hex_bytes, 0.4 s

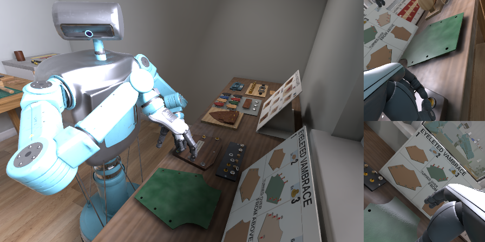R -15 366 473, 0 100 -1, 90 -1 -43, 96, tips 15 -12 123, 21 106 124, 4 106 125. L -6 544 699, 0 100 0, -41 0 91, 0, tips 18 -35 106, 19 -54 108, 7 -44 64. Base. Camera 569, 1 49 87, 100 -1 0

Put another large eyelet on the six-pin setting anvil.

80080080080080080000080080080080080080080080080077F7C5789800800800DBC7FF86E80A7F0764800800807854800800800
